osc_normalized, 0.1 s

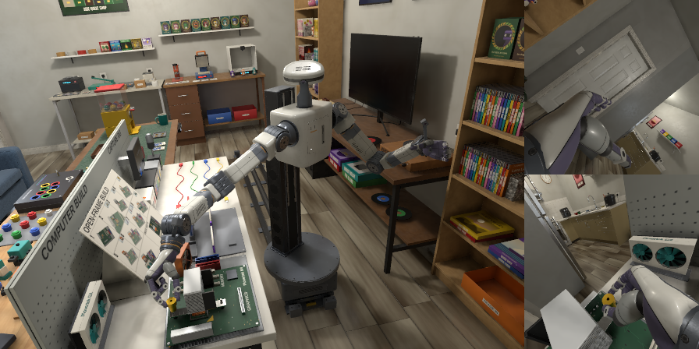R 374 -954 76, 78 -11 -62, -14 -99 0, 9, tips 15 30 124, 15 64 125, 6 45 63, -10 43 56, -22 42 51. L 621 32 250, -2 -98 17, -98 -1 -19, 96, tips 15 12 123, 21 -106 124, 4 -106 125, -13 -107 122, -28 -104 102. Base. Camera 1047 -1182 740, -68 60 -43, 69 72 -8

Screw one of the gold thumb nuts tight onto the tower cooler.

[-0.010, 0.002, -0.002, 0.000, 0.000, 0.000, 1.00, 0.000, 0.000, 0.000, 0.000, 0.000, 0.000, 0.000, 0.000, 0.000, 0.000, 0.000, 0.000, 0.000, 0.000, 0.000, 0.000, 0.002, -0.001, 0.000, 0.000, 0.000, -1.00, 0.000, 0.000, 0.000, 0.000, 0.000, 0.000, 0.000, 0.000, 0.000, 0.000, 0.000, 0.000, 0.000, 0.000, 0.000, 0.000, 0.000, 0.000]
